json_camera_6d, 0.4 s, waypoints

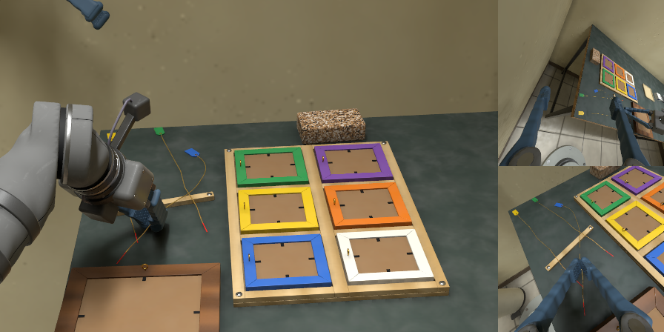R -126 66 1086, 28 36 89, 92 17 -36, 0. L -246 -244 1337, 78 62 13, 10 8 -99, 124. Camera 1413, -3 -87 -49
{"right": {"position": [-0.126, 0.066, 1.086], "rotation": [0.282, -0.917, 0.283, 0.918, 0.172, -0.358], "gripper": 0.000}, "left": {"position": [-0.246, -0.244, 1.337], "rotation": [0.624, -0.781, -0.003, 0.096, 0.081, -0.992], "gripper": 0.124}}

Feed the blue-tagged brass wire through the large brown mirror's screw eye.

{"right": {"position": [-0.111, 0.063, 1.077], "rotation": [0.141, -0.907, 0.397, 0.980, 0.071, -0.186], "gripper": 0.000}, "left": {"position": [-0.246, -0.244, 1.337], "rotation": [0.624, -0.781, -0.004, 0.095, 0.081, -0.992], "gripper": 0.124}}
